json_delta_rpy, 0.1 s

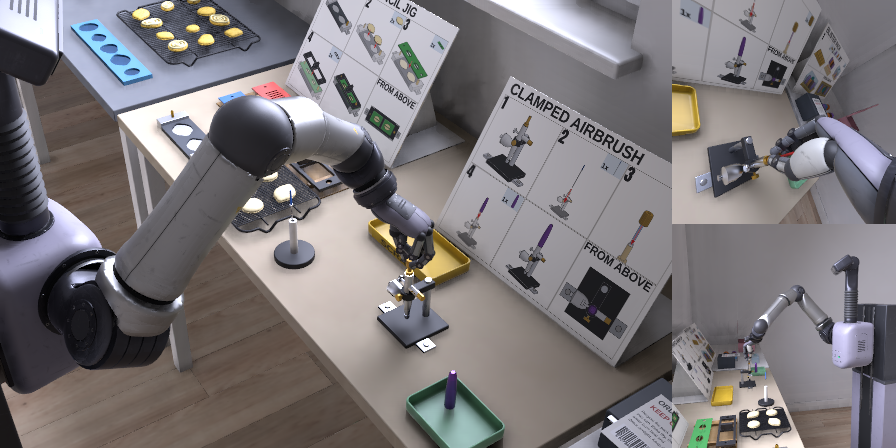R 518 -217 140, 0 0 -100, 38 -93 0, 0, tips 14 33 104, 19 43 105, 4 48 105, -8 36 47. Base. Camera -240 -892 972, 53 59 -61, 74 -68 -1

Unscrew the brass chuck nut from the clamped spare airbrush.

{"arm": {"thumb": {"thumb_x": -1.5, "thumb_y": -0.7, "thumb_z": -0.5}}}
